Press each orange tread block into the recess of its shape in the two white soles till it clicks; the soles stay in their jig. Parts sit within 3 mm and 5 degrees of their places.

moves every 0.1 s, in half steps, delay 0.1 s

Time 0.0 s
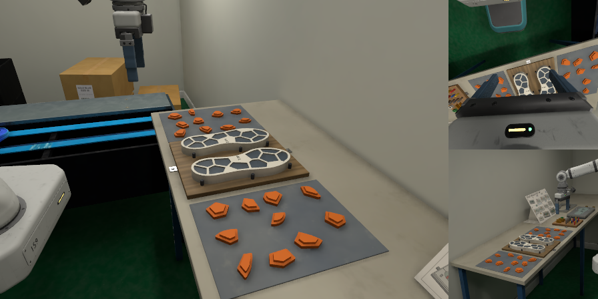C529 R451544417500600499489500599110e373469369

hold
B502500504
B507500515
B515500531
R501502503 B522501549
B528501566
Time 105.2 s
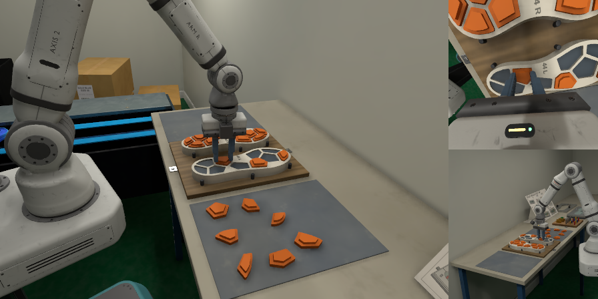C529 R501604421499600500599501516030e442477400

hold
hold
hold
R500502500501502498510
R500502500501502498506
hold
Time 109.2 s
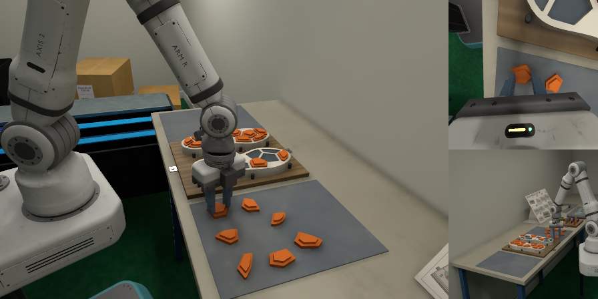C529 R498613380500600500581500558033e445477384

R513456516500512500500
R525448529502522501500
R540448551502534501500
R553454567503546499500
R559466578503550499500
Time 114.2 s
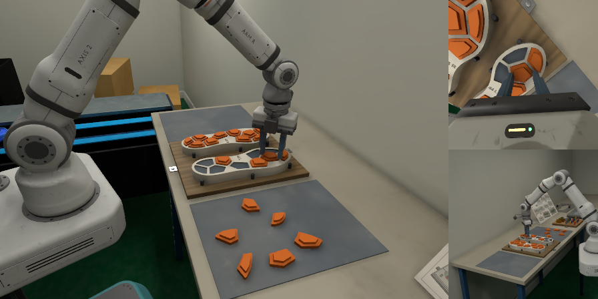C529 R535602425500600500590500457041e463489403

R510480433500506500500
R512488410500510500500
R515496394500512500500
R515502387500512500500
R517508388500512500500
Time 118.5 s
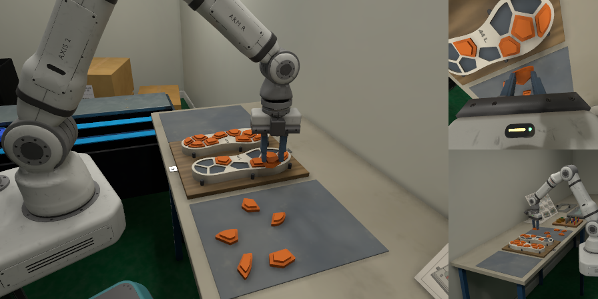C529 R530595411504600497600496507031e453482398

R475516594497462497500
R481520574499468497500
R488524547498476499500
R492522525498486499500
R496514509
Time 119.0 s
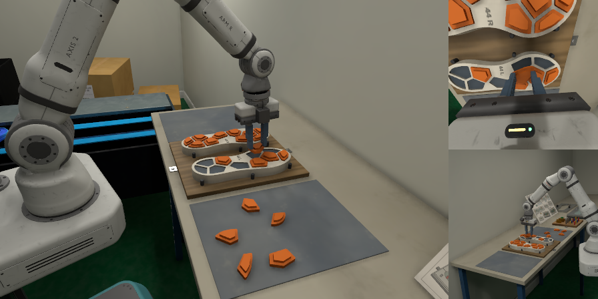C529 R525600431507600495593495537031e453483406

R499504504
hold
hold
R503504497502498501500
R503510497
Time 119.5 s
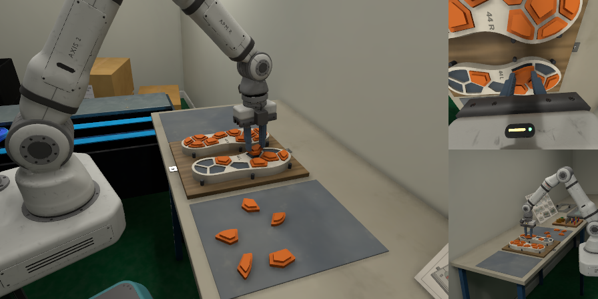C529 R525602431507600496592495538033e454484406

R503512499
R498510499
R495506502
R492502503
R495504502504500506500
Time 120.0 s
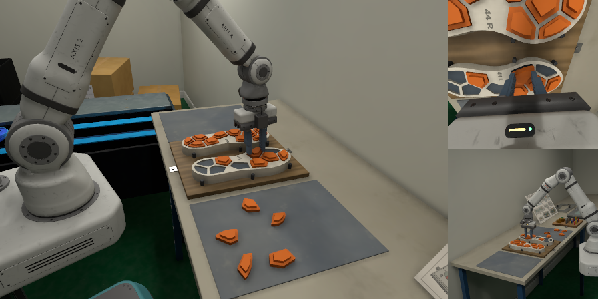C529 R524604432507600496592495538033e455484407

R500508500506500511500
R503514499506500511500
R503520497503500508500
R503528497
R503534497
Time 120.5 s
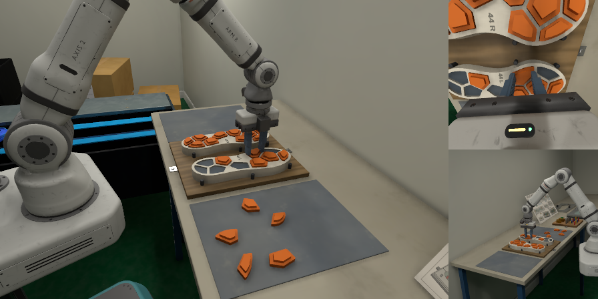C529 R524605432499600501592500538033e458486406

R503536497
R503534497
R503522497
R503508497
R503498497
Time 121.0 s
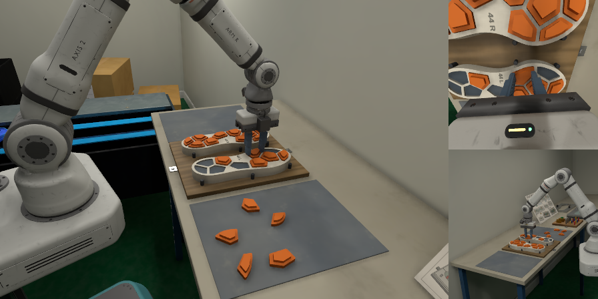C529 R524605432499600501592500538033e458486406

R503492497
hold
hold
hold
R503494499
hold
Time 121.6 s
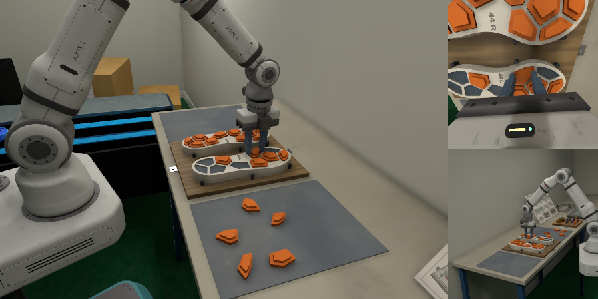C529 R524604432499600501592501538033e458486406

R503494499
hold
hold
hold
R503502499
R503506499501500498510
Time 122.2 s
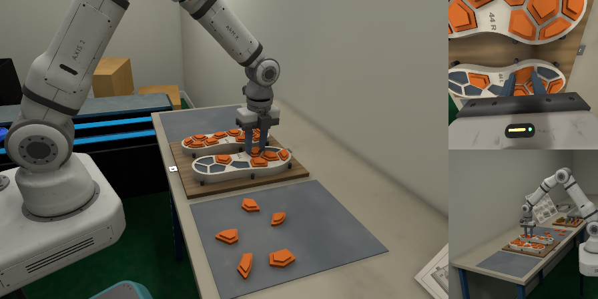C529 R524604432499600501592501538033e457486406

R503506499500500500506
hold
hold
hold
hold
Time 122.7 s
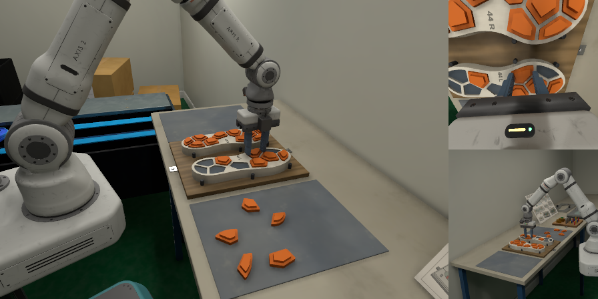C529 R524605431499600501592501538039e458486406

R498496499
R499486493
R497474481500498500500
R492474456500484500500
R490480429501466498500
R485494403500448500500
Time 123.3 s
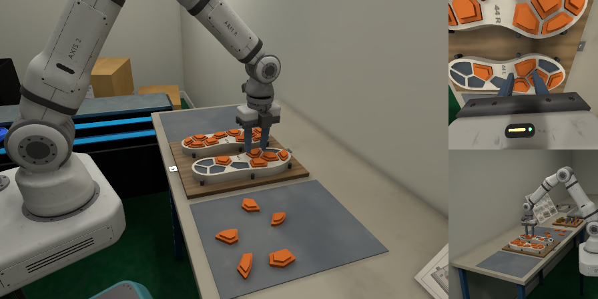C529 R523600425499600501589500546039e454482401

R483506387498434499500
R482518383498426499500
R483524386498426499500
R484528401498434499500
R487530419498446499500
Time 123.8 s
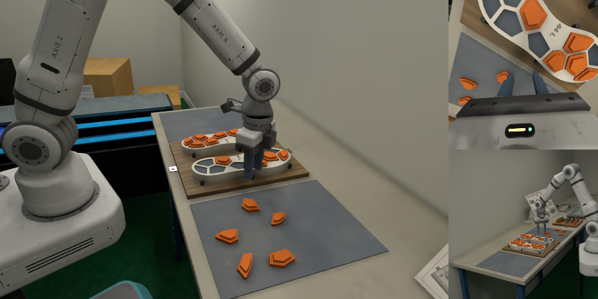C529 R519603395500600501545500589039e452480389

R492528445498462499500
R496522468498476499500
R497512486497488501500
R500504496
R502500501500500500500
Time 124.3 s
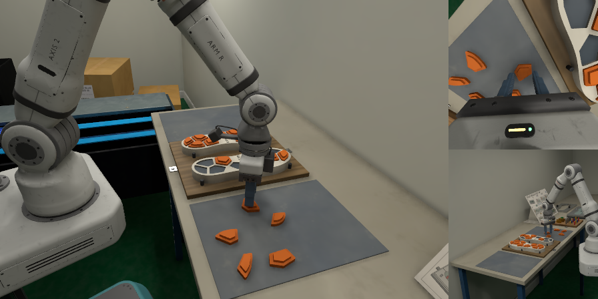C529 R517609384499600500520501598039e454481386

hold
hold
R500510500
R502520501
R502520501
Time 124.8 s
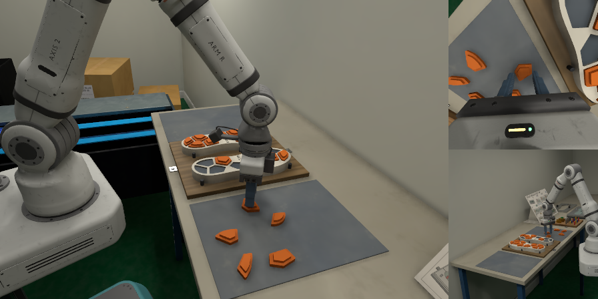C529 R517610384500600500520500598039e456482386

R500512500500500500484
R498506499
R500504500
hold
hold
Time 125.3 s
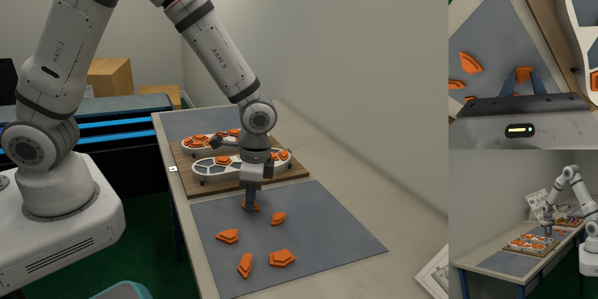C529 R517613384500600500520500598028e457483386

hold
hold
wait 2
R497490501
R496478505500502500500
R490466513503520499500
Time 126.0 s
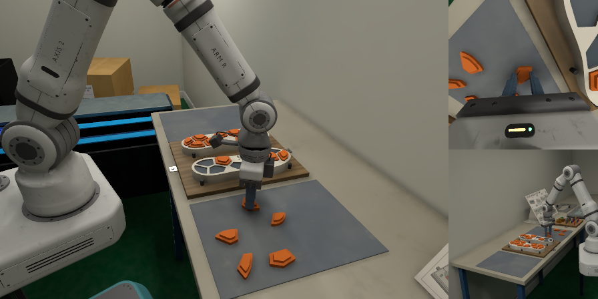C529 R517611385500600500521500598026e455482386

R482460523502542501500
R472456536502566501500
R464458548502586501500
R459464555504594500500
R455472558506596500500
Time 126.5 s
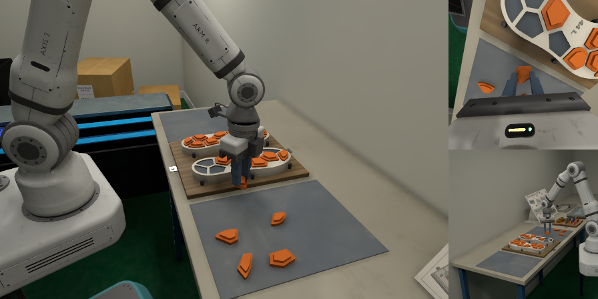C529 R509600396501600501576498565026e442476389

R454480561506598500500
R456488562507596503500
R462502552507584503500
R469514539508570501500
R481518525506550500500
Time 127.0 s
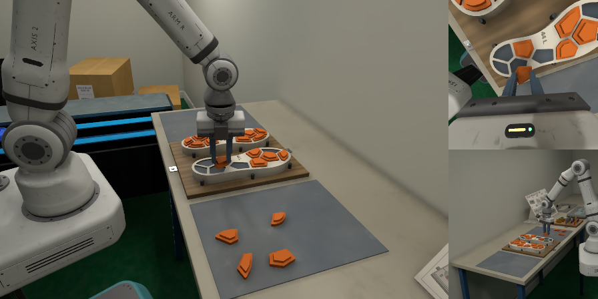C529 R498599410503600506599498490026e433473393

R491518512504532501500
R499512504504516501500
hold
hold
R500508500500500500500
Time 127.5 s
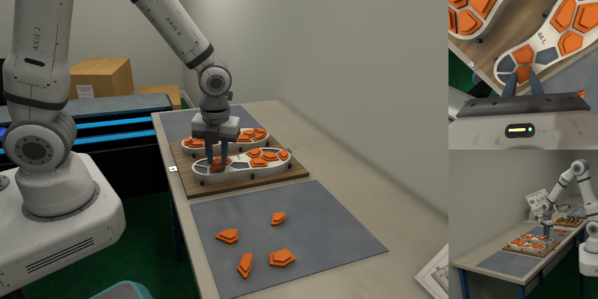C529 R497601412503600508597499475027e434473393

R500514500500502500500
R500514500
R501508498
R500504496
R497504492
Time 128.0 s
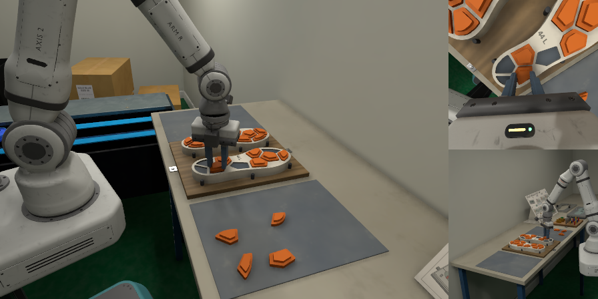C529 R497604411503600508596499474027e436474393

R497506492494500504500
R499508497487500506500
R501514503488500504500
R501522503492500503500
R501530503
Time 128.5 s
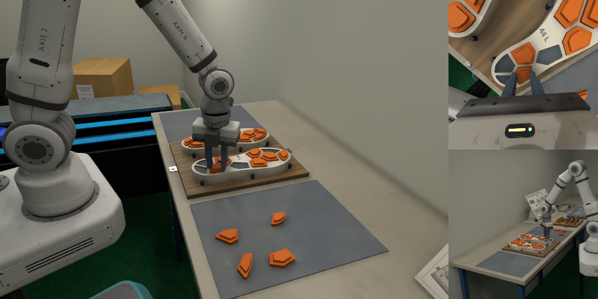C529 R497605411501600501596500474028e438475395

R503536503
R503538503
R503536503
R503524503
R501510503
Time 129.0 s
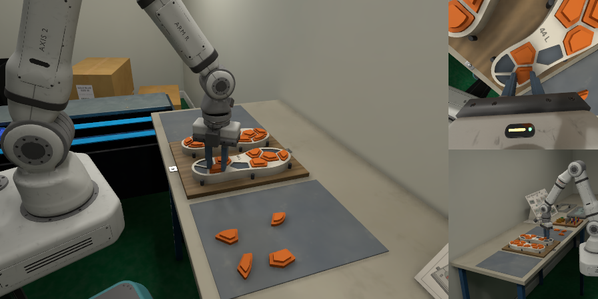C529 R497605411500600500596500474028e439475395

R501502503
R501496503
R501494503
R502494501
hold
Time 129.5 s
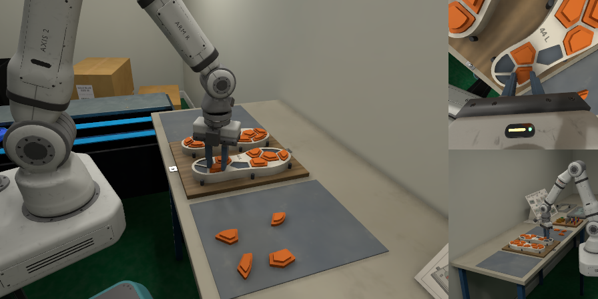C529 R497604411499600500596501473028e438475395

hold
R502500501
R502502501501498498510
R502502501501500498506
R501502503500500500500
hold
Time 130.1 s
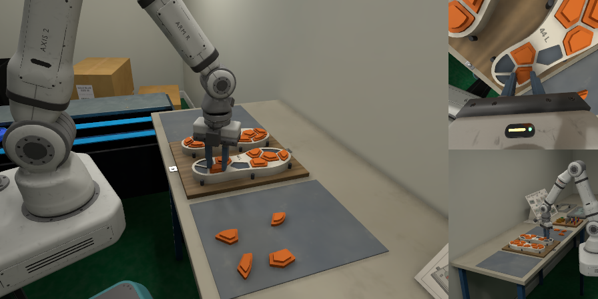C529 R497605411500600500596500473034e439475395

R500498500
R500488494
R500478483500500500510
R502476462500496500500
R506482442500492500500
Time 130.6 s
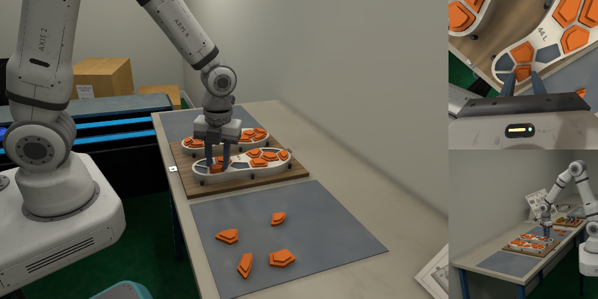C529 R497602410499600500596501474037e437474394

R510492420500488500500
R510502405500484500500
R510510399500482500500
R512516399498482499500
R512522399498484499500
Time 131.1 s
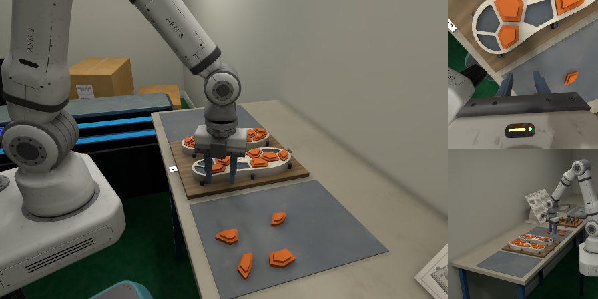C529 R500601385499600501599501487044e437474385

R512524401498484499500
R509524413497484501500
R509522430497486501500
R507520451498490499500
R504516469
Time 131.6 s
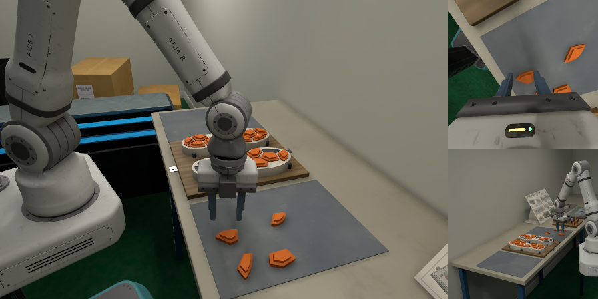C529 R502607364499600500600501500044e444477378

R501508486498498499500
hold
R500500500500500500500
hold
hold
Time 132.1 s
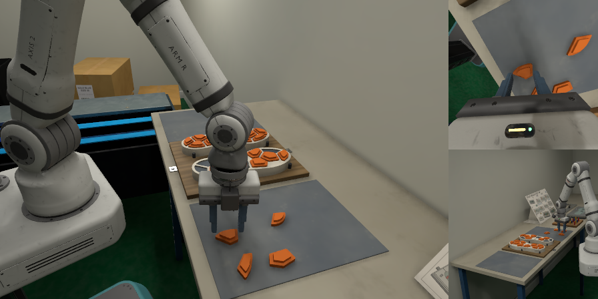C529 R503609360500600500600500503044e446478376

R500510500
R500520500
R500520500
R500512500500500500484
R499508502
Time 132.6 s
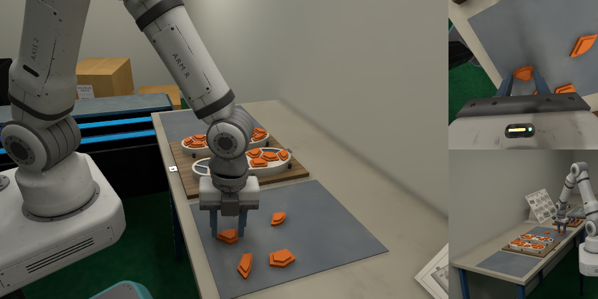C529 R503612360499600500600501503044e449479375

hold
R500502500
hold
hold
hold
hold
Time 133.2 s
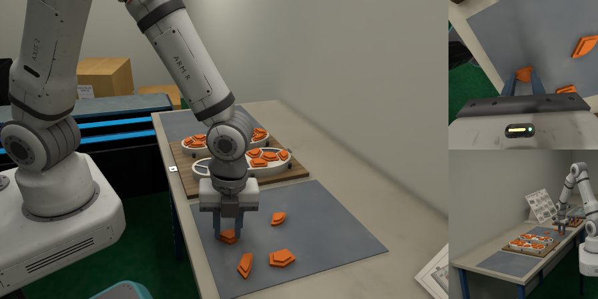C529 R503613360499600500600501503030e449480375

hold
R499486502
R499470508
R494456526500498500500
R489450543
R484450567501496498500
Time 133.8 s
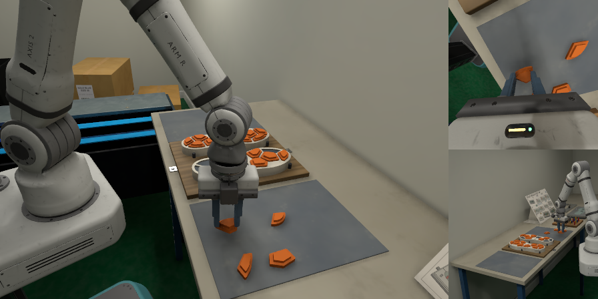C529 R501605365500600500600500504030e441476379

R480456587501494498500
R478464599501492498500
R476474602501492498500
R478484603501492496500
R477492605501494496500
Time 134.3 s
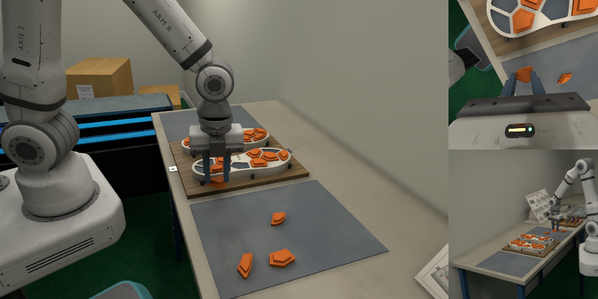C529 R496596391502600499599498510030e428472388

R477500607500494496500
R475506604500492494500
R479514591502494494500
R484520571501496496500
R490524546501496496500
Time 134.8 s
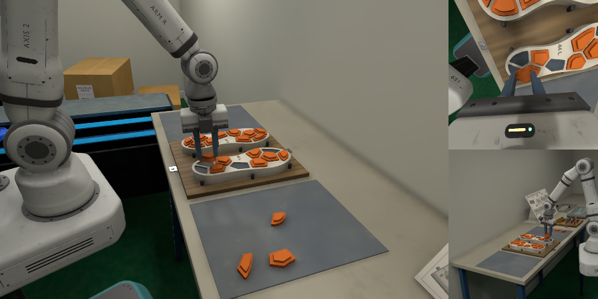C529 R490598416507600499599493516030e426472394

R494524526
R498514510
hold
hold
hold
R501506498
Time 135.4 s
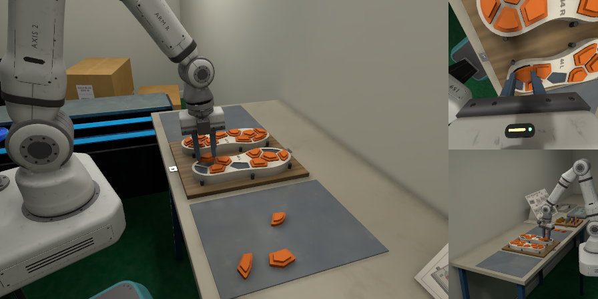C529 R489601419508600500598492517031e428472396

R501512498
R501512498
R500508500
R494506500
R492504499499498502500
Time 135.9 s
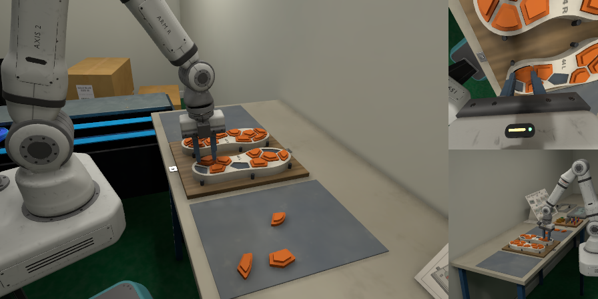C529 R489604419508600500598492517032e430473397

R494504500500498506500
R500506500499500513500
R502512501499500513500
R502520501501500509500
R502528501
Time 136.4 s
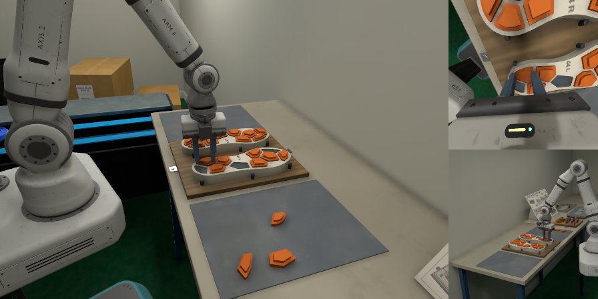C529 R489605419501600499598499517032e433474398

R502536501
R502536501
hold
R502522501
R502508501
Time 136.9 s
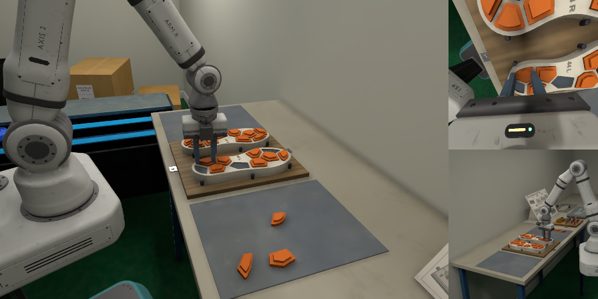C529 R489605419500600500598500517032e435474398

R502500501
R502494501
R502492501
hold
hold
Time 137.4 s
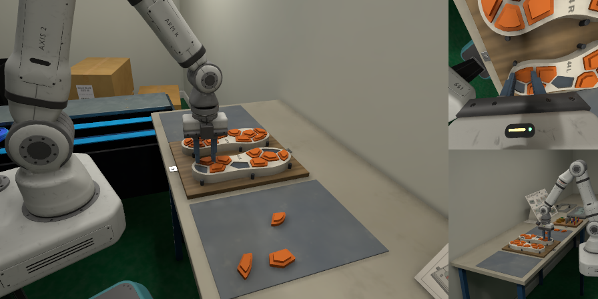C529 R489604419499600500598501517032e434474397

hold
R501500498
R503502499499500497510
R502502501501500498507
hold
hold
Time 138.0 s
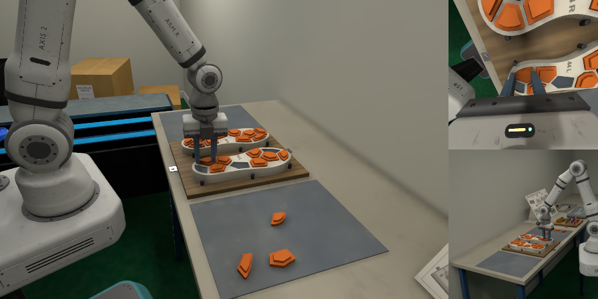C529 R489604419499600500598501518039e434474398

R499498497
R501488492
R505478483498502499485
R510474463500506500500
R516476439500510500500
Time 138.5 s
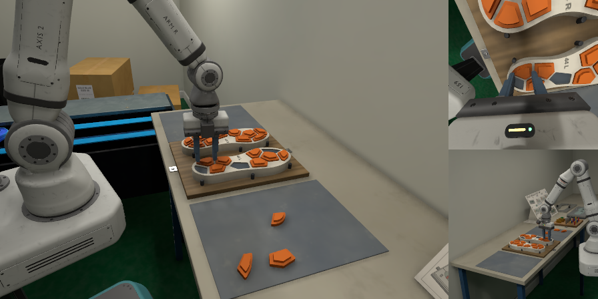C529 R490601416500600500599500516027e431473395

R523486415500516500500
R529494402500522500500
R531502396499524502500
R532508392497524501500
R532512392498524499500
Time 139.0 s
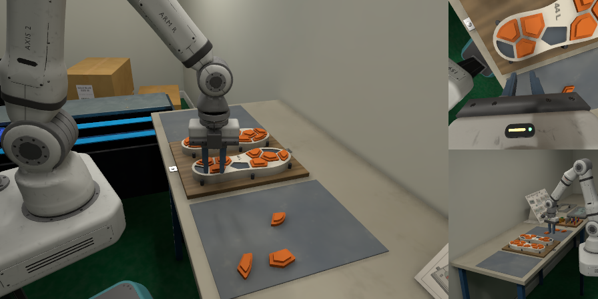C529 R496599395499600501600501501027e432473389

R532514394498524499500
R532516394498524499500
R532518394498524499500
R530520393498524499500
R529522395498524499500
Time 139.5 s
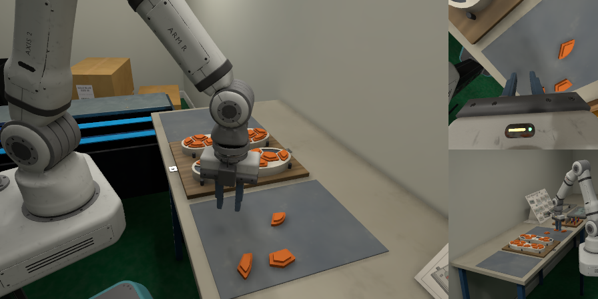C529 R505603363499600501597501476027e444477376

R528522410498522499500
R523522425498518499500
R516518448498512499500
R511514468498508499500
R504506484
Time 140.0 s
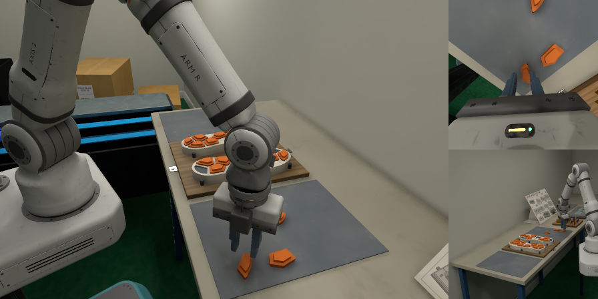C529 R511608343500600500592501460027e452482367

hold
R500500500
hold
R500502500
R500510500
R500518500
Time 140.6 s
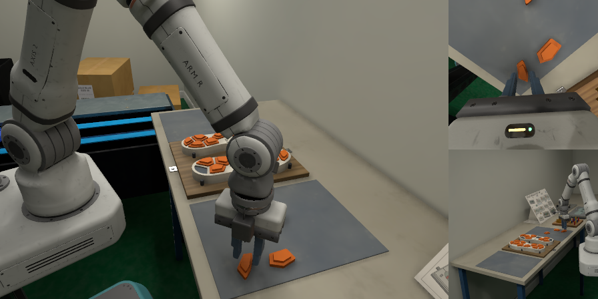C529 R511609342500600500591500459027e453483367

R500518500
R500512500500500500484
R500508500
R500506500
hold
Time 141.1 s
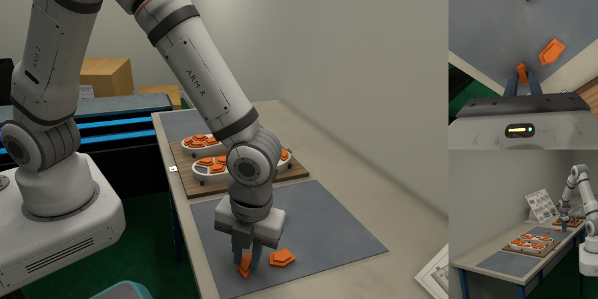C529 R511613342500600500591500459016e455484366

hold
hold
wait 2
R500486504
R504468512500498500500
R507452531500486500500
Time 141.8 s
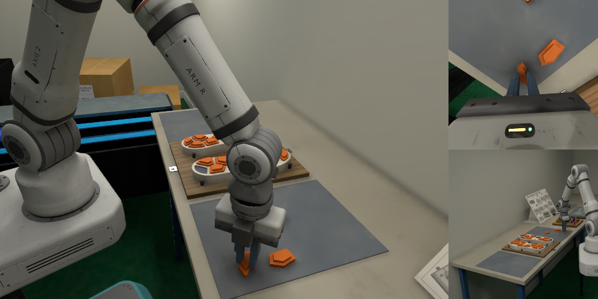C529 R511610343500600500592500460014e453483367

R514446551500472500500
R522448580501458503500
R526454601501446503500
R530466613499438502500
R531474616502438501500
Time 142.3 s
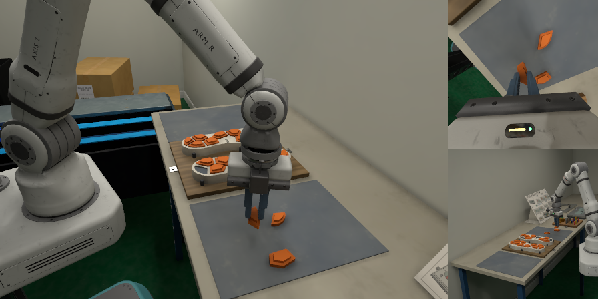C529 R517598362499600499600501495014e448479376

R530482618501438503500
R530486618501438503500
R532492618501438503500
R532496618503438503500
R532502618502438505500
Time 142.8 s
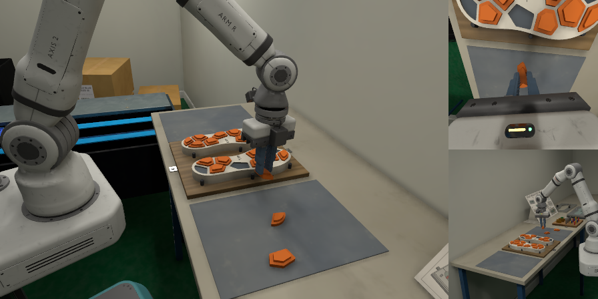C529 R526594398497600498582504556014e453481391

R532506618502440505500
R532510618502440505500
R529514615502440505500
R526518601503446503500
R521522582505456504500
